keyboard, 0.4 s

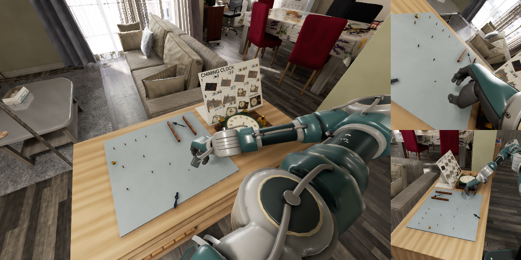R 19 539 340, 1 100 0, -60 1 80, 31, tips 15 24 124, 24 69 126, 6 70 126, -10 40 66, -21 39 59. Base. Head -49 47. Camera 641, 0 73 68, 100 0 0

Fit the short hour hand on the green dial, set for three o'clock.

> a28 f3 s27 q16
